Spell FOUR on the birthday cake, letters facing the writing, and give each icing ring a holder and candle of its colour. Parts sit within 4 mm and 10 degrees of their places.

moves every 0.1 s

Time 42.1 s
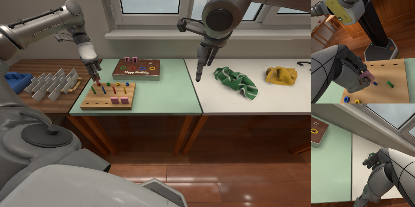C548 R542558350500600500543500590104t509490633i525612635m507613635r489613631e608509286 L421582376499600499442500581007t516462634i526439636m506439635r489453560e374534321

L514499519500482500500t500484495
L514499520501482500500t499484495
L514499520502482500500t499484495
L514499519501482500500t499484495
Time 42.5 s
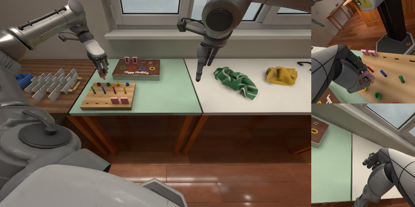C548 R542558350500600500543500590104t509490633i525612635m507613635r489613631e608509286 L426582384499600499424500565007t516462634i526439636m506439635r489453560e377538325

L514500519501482500500t499484495
L513500520501482500500t499484495
L514501520501482499500t499484494
L514501520501482499500t499484494
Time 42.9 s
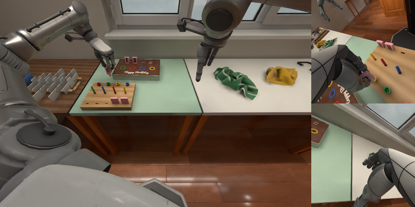C548 R542558350500600500543500590104t509490633i525612635m507613635r489613631e608509286 L433583395500600498407501538007t516462634i526439636m506439635r489453560e380541328

L514501519501482500500t499484494
L513501519502482500500t498484495
L513501519502482500500t498484495e505502506
L514501519501482500500t498484495e506500505
